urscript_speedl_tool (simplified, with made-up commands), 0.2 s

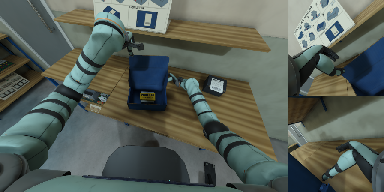R 122 511 493, -93 38 5, 5 0 100, 81, tips 13 -11 103, 18 88 105, 3 90 105. L -56 251 428, 13 94 33, -3 34 -94, 35, tips 13 -16 104, 17 -63 106, 4 -63 105. Base. Head 3 49. Camera 1363, -1 83 56, 100 1 0

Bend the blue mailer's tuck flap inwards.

right: speedl(in_tool([0.000, 0.000, 0.000, 0.00, 0.00, 0.00]), a=5)
right: rq_move(0)
right: set_thumb([0.000, 0.000, 0.000])
right: set_index([0.000, 0.000, 0.000])
right: set_middle([0.000, 0.000, 0.000])
left: speedl(in_tool([0.192, -0.020, -0.001, 0.21, -0.43, 0.07]), a=5)
left: rq_move(143)
left: set_thumb([0.000, 0.000, 0.000])
left: set_index([0.000, 0.000, 0.000])
left: set_middle([0.000, 0.000, 0.000])
set_base([0.000, 0.000, 0.00])
set_head([0.00, 0.00])
